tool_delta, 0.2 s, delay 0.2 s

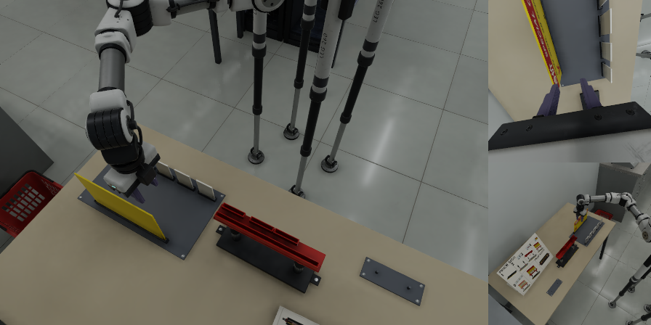R -249 666 357, 0 100 -1, 48 0 87, 40. Base. Camera 869, -3 84 54, 100 3 0

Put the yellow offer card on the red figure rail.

R580462509500500500500 B500500500
